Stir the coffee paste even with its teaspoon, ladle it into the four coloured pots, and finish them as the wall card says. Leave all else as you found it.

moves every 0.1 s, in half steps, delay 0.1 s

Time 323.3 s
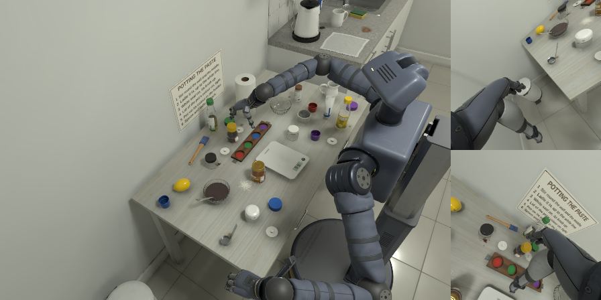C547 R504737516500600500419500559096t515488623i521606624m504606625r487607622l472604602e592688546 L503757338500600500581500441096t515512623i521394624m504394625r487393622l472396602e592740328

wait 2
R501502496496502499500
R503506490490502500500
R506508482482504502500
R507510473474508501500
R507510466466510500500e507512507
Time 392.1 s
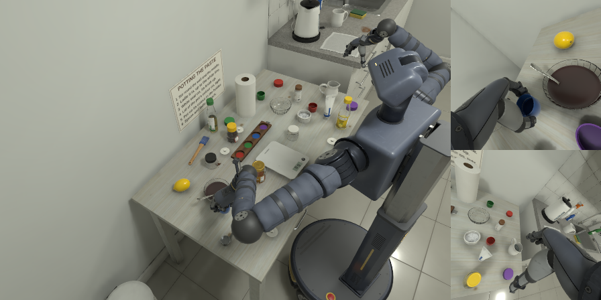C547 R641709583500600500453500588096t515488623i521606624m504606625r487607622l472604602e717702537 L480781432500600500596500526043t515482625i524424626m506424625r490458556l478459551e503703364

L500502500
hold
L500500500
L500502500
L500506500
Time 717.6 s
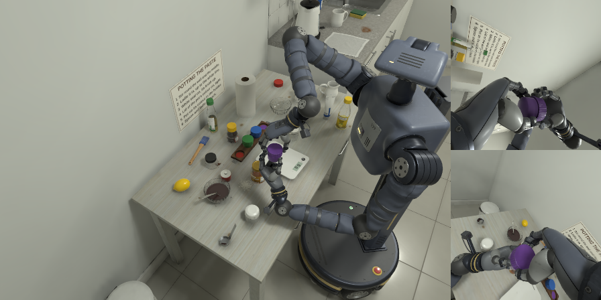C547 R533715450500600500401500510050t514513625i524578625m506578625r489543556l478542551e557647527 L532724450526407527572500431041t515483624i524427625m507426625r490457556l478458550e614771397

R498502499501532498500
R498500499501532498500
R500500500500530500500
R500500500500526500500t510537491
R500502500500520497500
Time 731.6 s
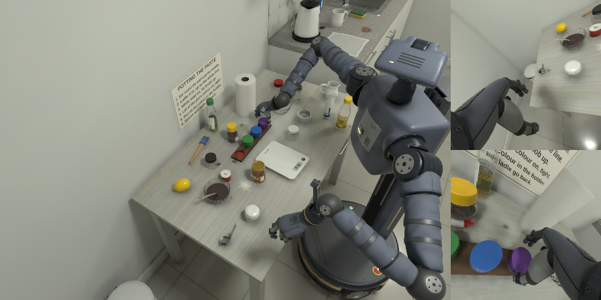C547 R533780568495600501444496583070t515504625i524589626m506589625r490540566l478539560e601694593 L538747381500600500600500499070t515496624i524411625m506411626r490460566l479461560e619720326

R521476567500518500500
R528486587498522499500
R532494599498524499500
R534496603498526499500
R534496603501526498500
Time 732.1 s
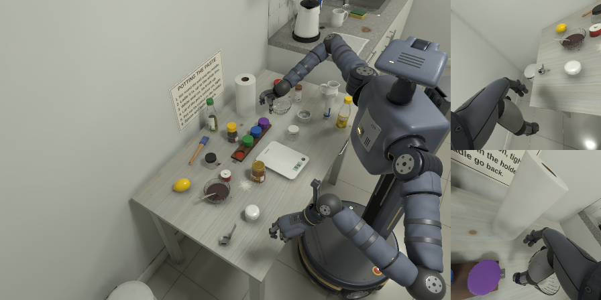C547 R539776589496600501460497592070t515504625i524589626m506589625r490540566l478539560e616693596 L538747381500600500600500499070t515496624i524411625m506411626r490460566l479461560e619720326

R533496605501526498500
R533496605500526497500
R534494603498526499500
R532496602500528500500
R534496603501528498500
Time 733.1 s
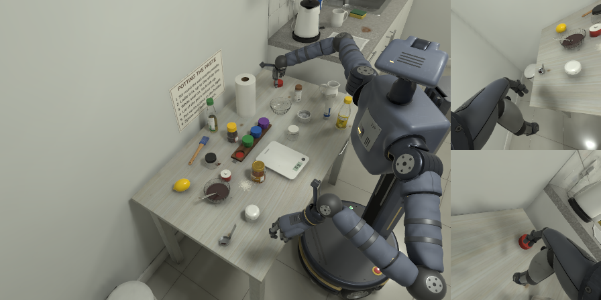C547 R558774644499600500508500600070t515504625i524589626m506589625r490540566l478539560e628693597 L538747381500600500600500499070t515496624i524411625m506411626r490460566l479461560e619720326

R529500593501524498500
R524508579501520498500
R518516557500514500500
R511518535500510500500
R506516516
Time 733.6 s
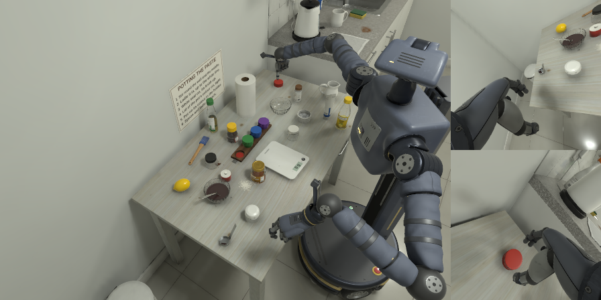C547 R564776665499600499525501597070t515504625i524589626m506589625r490540566l478539560e618693597 L538747381500600500600500499070t515496624i524411625m506411626r490460566l479461560e619720326

R502510504
R500504500
hold
hold
hold
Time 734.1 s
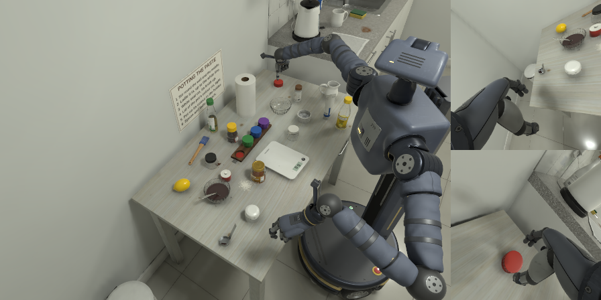C547 R565778666500600500527500596070t515504625i524589626m506589625r490540566l478539560e615694596 L538747381500600500600500499070t515496624i524411625m506411626r490460566l479461560e619720326

R501506498
R501512498
R500522497
R498534499
R498542499
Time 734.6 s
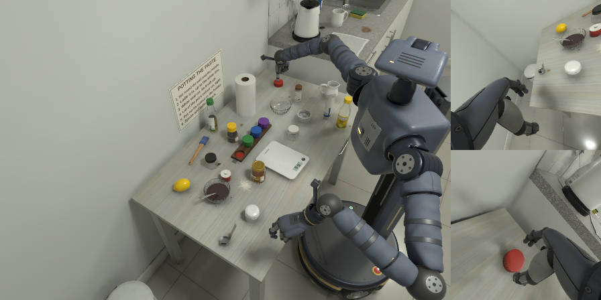C547 R564782665500600500527500596070t515504625i524589626m506589625r490540566l478539560e613694596 L538747381500600500600500499070t515496624i524411625m506411626r490460566l479461560e619720326

R500544500501498498500
R500538500
R500532500
R500522500
R500512500
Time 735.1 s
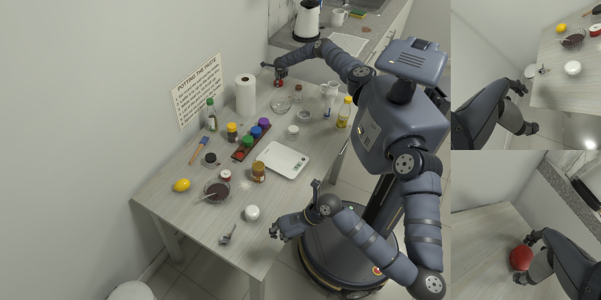C547 R564792666500600500526500597070t515504625i524589626m506589625r490540566l478539560e606697594 L538747381500600500600500499070t515496624i524411625m506411626r490460566l479461560e619720326

hold
hold
Rt500502500i500498500m500496500
Rt500510500i500490500m500488500
Rt500510500m500488500
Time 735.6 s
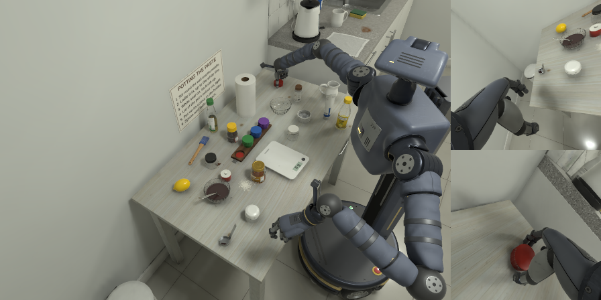C547 R564793665500600500526500597067t515506625i524588626m506587625r490540566l478539560e604698594 L538747381500600500600500499070t515496624i524411625m506411626r490460566l479461560e619720326

Rt500510500i500490500m500488500
Rt500499500i500500499m500499500
Rt501512499i499497499m500494498r500501499l501500499
Rt502526495i499490498m499489496r500500497l501500497
Rt502535492i498485498m499484495
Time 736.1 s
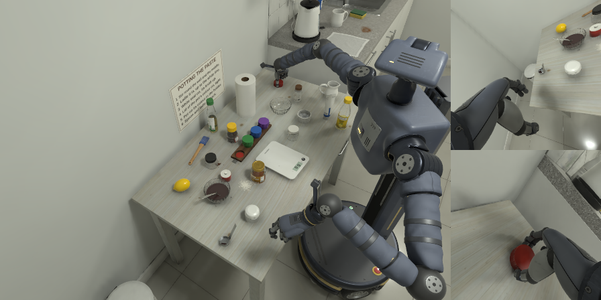C547 R564793665500600500526500597052t515512625i524579625m506579625r490540565l479539559e604698594 L538747381500600500600500499070t515496624i524411625m506411626r490460566l479461560e619720326

Rt502532492m500483495r500500497l501500497
R501494498t502534491i498481497m500479494r500500497
R501484498l501501498
R500470497r500501497l500500498
R499456492500498500500
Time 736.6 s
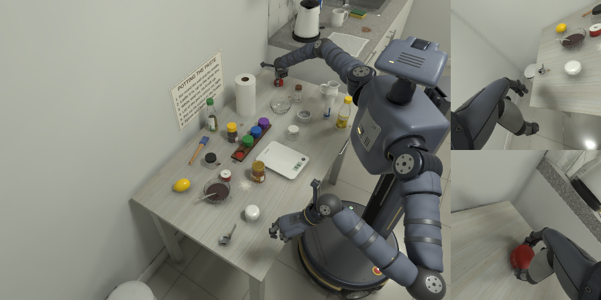C547 R565791665500600500526499597049t515513624i523577625m506578625r490540560l479540555e606697594 L538747381500600500600500499070t515496624i524411625m506411626r490460566l479461560e619720326

R497446473500494500500t502536491i499483497r500501497l500500498
R496440455499490502500
R494438434499486502500
R492440418500482500500i498484497r500501499l500501499
R489440409500480500500e567486499 Le500500500
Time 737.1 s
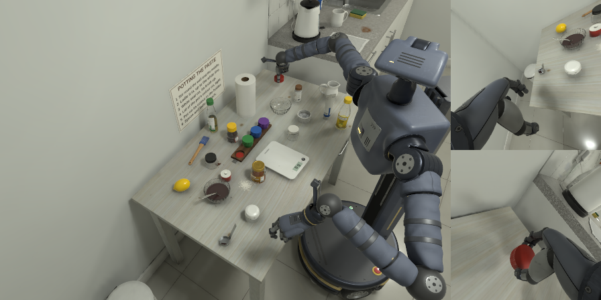C547 R563776654500600500518500598049t515513625i524577625m506578625r490541557l479540552e623693597 L538747381500600500600500499070t515496624i524411625m506411626r490460566l479461560e619720326

R489442403500480500500e557486497
R491452400498480499500t502536491r500501499l500501499
R489464396498478499500
R488480393498476499500
R488492390497476500500
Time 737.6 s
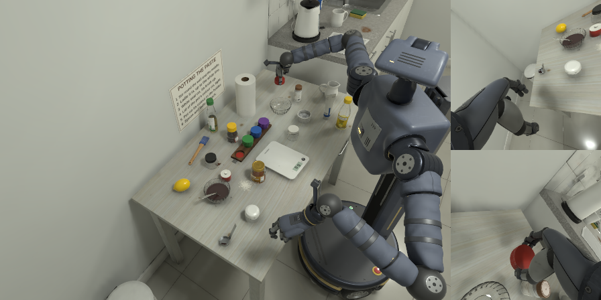C547 R560763628500600501499499600049t515513625i524577625m506578625r490542556l478542551e637690596 L538747381500600500600500499070t515496624i524411625m506411626r490460566l479461560e619720326

R488500387498476499500
R485502388498476499500e493504503
R475502391498476499500e478508504
R468500393498476499500
R462500396498474499500
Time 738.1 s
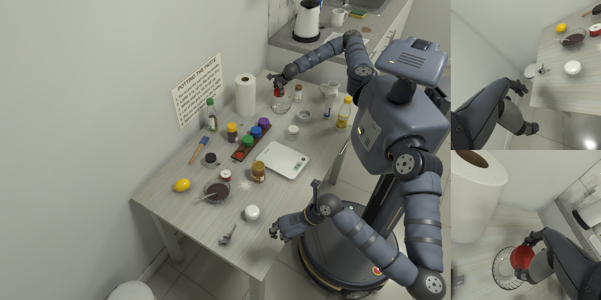C547 R555762599500600501477499597049t515513625i524577625m506578625r490542556l478542551e637690596 L538747381500600500600500499070t515496624i524411625m506411626r490460566l479461560e619720326

R457502395497474500500
R454502396498476499500
R453500397500476500500
R452500399500474500500
R455500398500474500500
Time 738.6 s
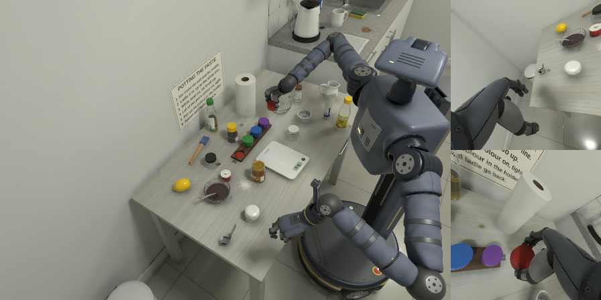C547 R544762571500600501455499589049t515513625i524577625m506578625r490542556l478542551e619692597 L538747381500600500600500499070t515496624i524411625m506411626r490460566l479461560e619720326

R455500398498474499500
R453500397497474500500e405506474
R453500397499476502500
R453498397500476500500
R452500399500474500500
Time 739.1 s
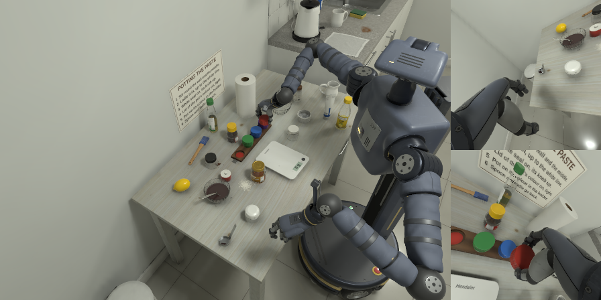C547 R531762544500600500436500576049t515513625i524577625m506578625r490542556l478542551e594694591 L538747381500600500600500499070t515496624i524411625m506411626r490460566l479461560e619720326

R447500403499474502500
R441500408499476502500
R436498412498476499500e424500441
R429500414500476500500e430498440
R425500416499476502500e437502437
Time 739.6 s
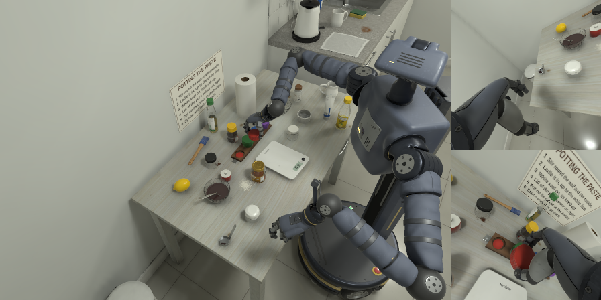C547 R515762519500600500420500560049t515513625i524577625m506578625r490542556l478542551e572697577 L538747381500600500600500499070t515496624i524411625m506411626r490460566l479461560e619720326

R425500419499476502500e444504437
R425498419500476500500e448502435
R424498418500476500500e450502429
R424500418499476502500e454500427
R427502423499478502500
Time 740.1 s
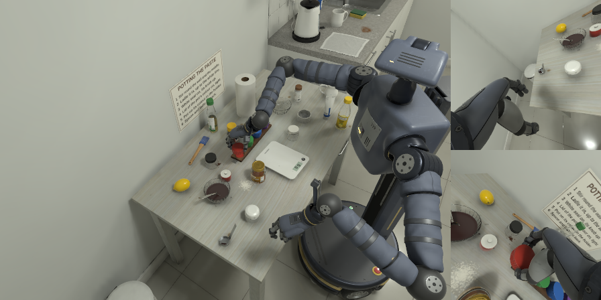C547 R495762497501600500409500541049t515513625i524577625m506578625r490542556l478542551e556697559 L538747381500600500600500499070t515496624i524411625m506411626r490460566l479461560e619720326

R434506430499480502500
R448514445499484502500
R465520463499488502500
R483520483
R494516495
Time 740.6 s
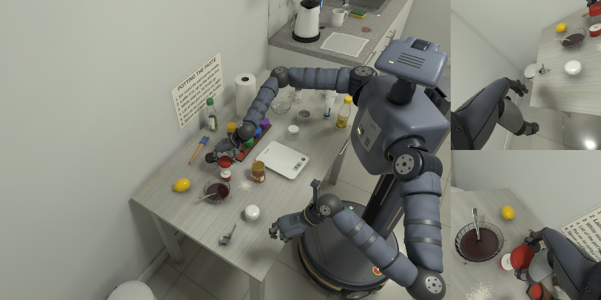C547 R481766482500600500404500526049t515513625i524577625m506578625r490542556l478542551e548699543 L538747381500600500600500499070t515496624i524411625m506411626r490460566l479461560e619720326

hold
hold
hold
hold
R499510502500500497500
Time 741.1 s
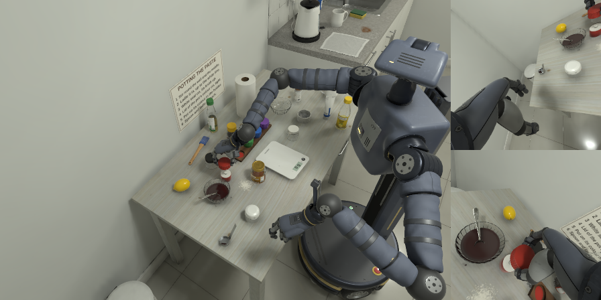C547 R481767482500600500404500527049t515513625i524577625m506578625r490542556l478542551e548701542 L538747381500600500600500499070t515496624i524411625m506411626r490460566l479461560e619720326

R496520502499498492500
R492536504496498482500
R489548505493500475500
R489550505495500476500
R492546504496500482500e494516474
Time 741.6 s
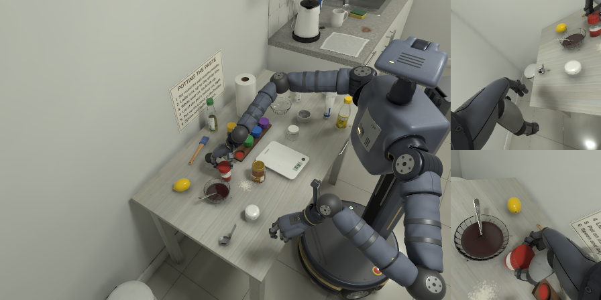C547 R480776483514599496404515526049t515513625i524577625m506578625r490542556l478542551e548704540 L538747381500600500600500499070t515496624i524411625m506411626r490460566l479461560e619720326

R496536502
R502526501
R506516499
R507508497
R510504497503500507500
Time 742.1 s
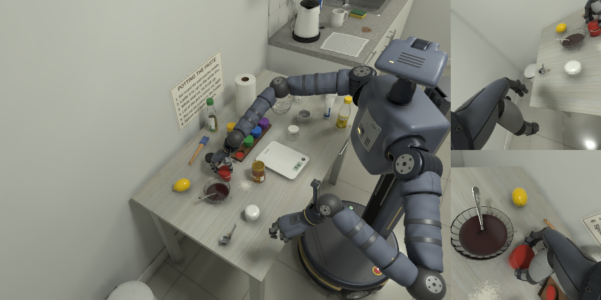C547 R480783483520598495405520525049t515513625i524577625m506578625r490542556l478542551e547708536 L538747381500600500600500499070t515496624i524411625m506411626r490460566l479461560e619720326

R510502497503500512500
R511504498505500521500
R510504500507500525500
R508504499505500521500
R504502498503500512500
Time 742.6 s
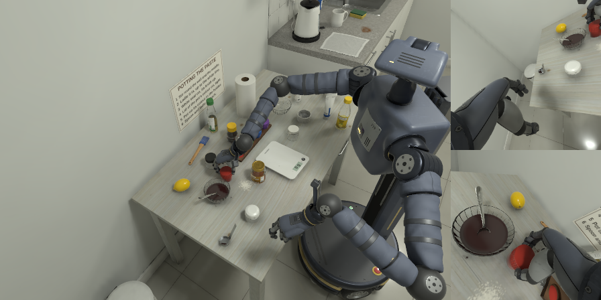C547 R482784482504600499403504526049t515513625i524577625m506578625r490542556l478542551e548708539 L538747381500600500600500499070t515496624i524411625m506411626r490460566l479461560e619720326

R501502498501500506500
R500500497500500503500
R500500500
hold
hold
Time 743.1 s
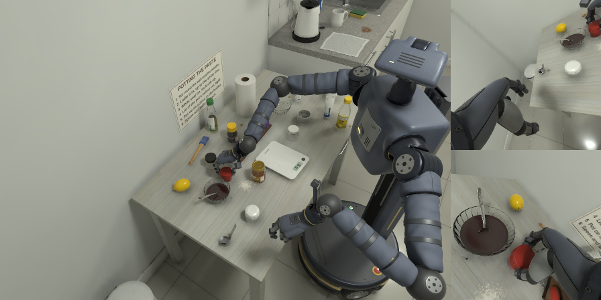C547 R482785482500600500403500526049t515513625i524577625m506578625r490542556l478542551e549709539 L538747381500600500600500499070t515496624i524411625m506411626r490460566l479461560e619720326

hold
hold
R500500500500502500500
R500504500500518500500
R500510500500538500500
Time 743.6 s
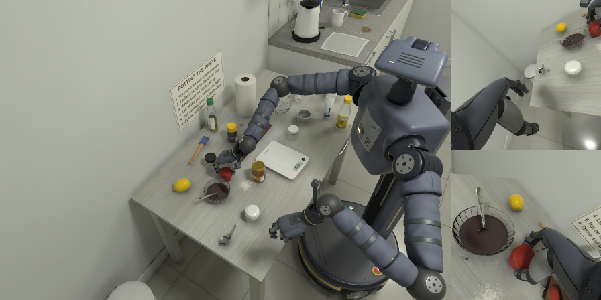C547 R482785482500600500404500528049t515513625i524577625m506578625r490542556l478542551e549709539 L538747381500600500600500499070t515496624i524411625m506411626r490460566l479461560e619720326

R498514499500562500500
R500516500501580498500
R502516501501576498500
R502516501501560498500
R502516501501534498500
